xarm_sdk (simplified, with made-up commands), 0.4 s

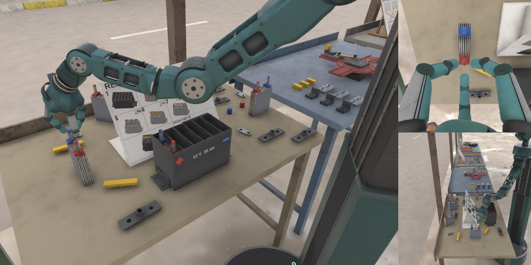R 696 66 209, 16 -13 -98, -93 -36 -11, 26, tips 0 -21 153, 19 11 153, -18 10 153. Base. Camera 177 618 664, 20 -79 -57, -97 -25 1
arm.set_servo_cartesian([695.6, 65.9, 208.9, -173.8, -10.3, -70.2])
arm.set_gripper_position(148)
arm.move_thumb(0.0, -21.1, 152.9)
arm.move_index(18.7, 10.8, 152.8)
arm.move_middle(-18.0, 10.4, 152.7)
base.move(0.0, 0.0, 0.0)

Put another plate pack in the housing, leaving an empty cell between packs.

arm.set_servo_cartesian([696.0, 67.1, 182.9, -173.8, -10.3, -70.6])
arm.move_index(18.6, 11.0, 152.7)
arm.move_middle(-18.2, 10.4, 152.6)
base.move(-0.2, 0.0, 0.0)
